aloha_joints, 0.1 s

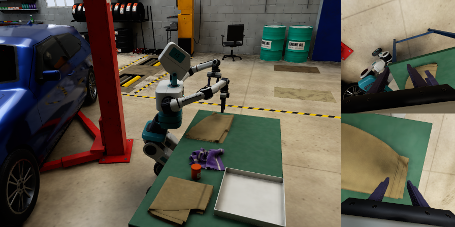R joints 107 -11 -99 54 -69 91 -104, 489 95 72, 0 0 -100, 23 97 -1, 64. L joints 115 68 -91 91 124 -109 -77, 396 332 169, -13 -35 -93, 93 -36 0, 64. Torso joints 192. Base. Camera 301 -2025 1022, -12 90 -42, 99 12 -3
[2.013, 1.188, -1.589, 1.594, 2.156, -1.900, -1.352, 0.50, 1.869, -0.189, -1.727, 0.938, -1.210, 1.583, -1.809, 0.50, 0.192, 0.000, 0.000, 0.000]

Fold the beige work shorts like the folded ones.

[2.013, 1.188, -1.589, 1.593, 2.157, -1.900, -1.352, 0.50, 1.810, -0.222, -1.756, 0.902, -1.244, 1.533, -1.818, 0.50, 0.192, 0.000, 0.000, 0.000]
